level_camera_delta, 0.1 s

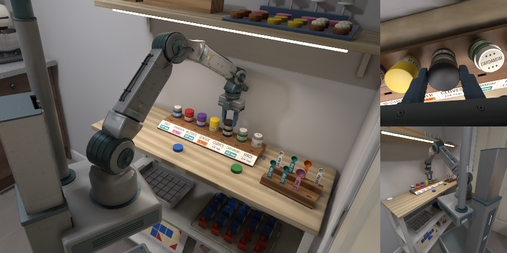R 212 602 1090, 1 100 0, 76 -1 -66, 46. Base. Camera 1544, 3 50 86, 100 -6 0

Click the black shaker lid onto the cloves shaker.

R500511500500500500490 B500500500
